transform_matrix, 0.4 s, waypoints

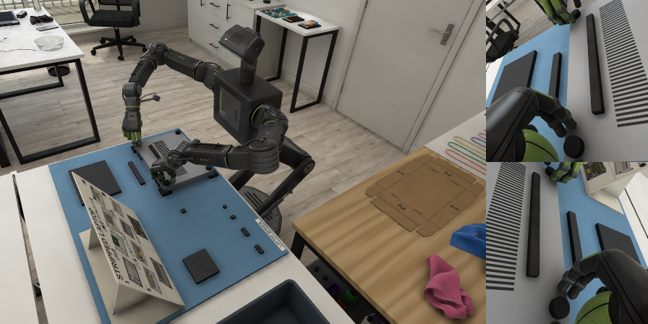R 448 -191 59, 0 -1 -100, 47 89 -1, 35, tips 15 22 124, 24 72 126, 6 72 125, -10 40 65, -21 39 60. L 447 104 59, 0 1 -100, -40 91 1, 35, tips 15 -22 125, 24 -72 126, 6 -71 125, -10 -40 65, -21 -39 60. Base. Camera 782 1019 954, -47 -61 -64, -83 56 7
right matrix: -0.885 0.465 -0.001 0.448 0.465 0.885 -0.008 -0.191 -0.003 -0.007 -1.000 0.059; gripper: 0.035; thumb: 0.015 0.022 0.124; index: 0.024 0.072 0.126; middle: 0.006 0.072 0.125; ring: -0.010 0.040 0.065; little: -0.021 0.039 0.060
left matrix: -0.915 -0.404 0.000 0.447 -0.404 0.915 0.009 0.104 -0.004 0.008 -1.000 0.059; gripper: 0.035; thumb: 0.015 -0.022 0.125; index: 0.024 -0.072 0.126; middle: 0.006 -0.071 0.125; ring: -0.010 -0.040 0.065; little: -0.021 -0.039 0.060
base: 0.000 0.000 0.000

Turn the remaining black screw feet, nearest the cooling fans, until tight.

right matrix: -1.000 0.014 0.001 0.448 0.014 1.000 -0.005 -0.191 -0.001 -0.005 -1.000 0.059; ring: -0.010 0.040 0.066; little: -0.021 0.039 0.059
left matrix: -0.641 -0.767 -0.005 0.447 -0.767 0.641 0.010 0.104 -0.005 0.011 -1.000 0.059; thumb: 0.015 -0.021 0.125; middle: 0.006 -0.072 0.125; ring: -0.010 -0.040 0.066; little: -0.021 -0.039 0.059
